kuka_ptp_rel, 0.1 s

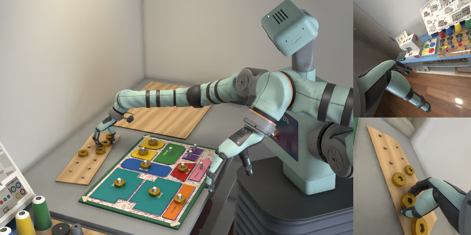R joints 25 60 -1 60 87 -62 -3, 529 -594 20, 0 0 -100, 100 -3 0, 35, tips 13 15 104, 20 62 105, 5 62 105. L joints 3 124 36 121 128 -88 86, 410 291 394, -1 0 -100, -98 -18 0, 81, tips 13 10 103, 18 -89 104, 3 -90 105. Torso joints 222. Base. Camera 744 933 885, -29 -85 -44, -95 32 0

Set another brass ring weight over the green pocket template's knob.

R: PTP_REL {A1 -0.17, A2 0.61, A3 0.13, A4 0.83, A5 0.31, A6 -0.63, A7 0.87}
R: GRIP(19.5)
L: PTP_REL {A1 0.05, A2 -0.06, A3 -0.01, A4 0.03, A5 0.01, A6 -0.06, A7 0.03}
